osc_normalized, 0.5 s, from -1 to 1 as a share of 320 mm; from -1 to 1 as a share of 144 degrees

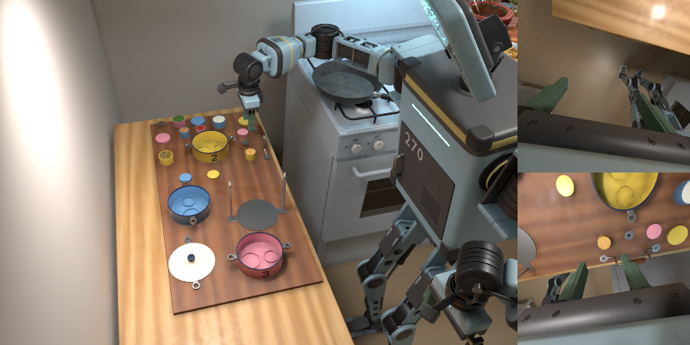R 456 -445 177, 0 0 -100, 0 -100 0, 54. L 277 420 265, -1 0 -100, 0 -100 0, 110. Base. Camera 745 735 1097, -19 -70 -69, -97 26 0

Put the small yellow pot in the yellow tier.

[-0.020, -0.002, -0.278, 0.000, 0.000, 0.000, 0.02, 0.000, 0.000, 0.000, 0.000, 0.000, 0.000, -1.00, 0.000, 0.000, 0.000]
